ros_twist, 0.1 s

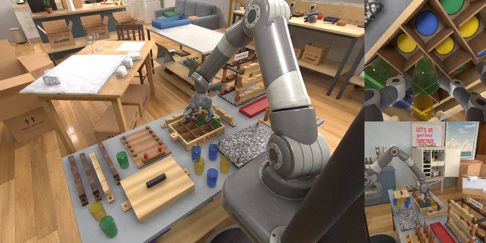R 622 -135 93, 13 -10 -99, 72 70 2, 42, tips 0 -34 176, 30 94 176, 0 31 178, -30 95 176. Base. Camera -80 447 784, 66 -43 -62, -56 -82 -3

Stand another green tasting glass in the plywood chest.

twist: {linear: {x: 0.000, y: 0.000, z: 0.000}, angular: {x: 0.00, y: 0.00, z: 0.00}}
gripper: {position: 0.043}
thumb: {thumb_x: 0.000, thumb_y: -0.031, thumb_z: 0.005}
index: {index_x: 0.000, index_y: 0.000, index_z: 0.000}
middle: {middle_x: 0.000, middle_y: 0.043, middle_z: 0.006}
ring: {ring_x: 0.000, ring_y: 0.000, ring_z: 0.000}
cmd_vel: {linear: {x: 0.000, y: 0.000}, angular: {z: 0.00}}
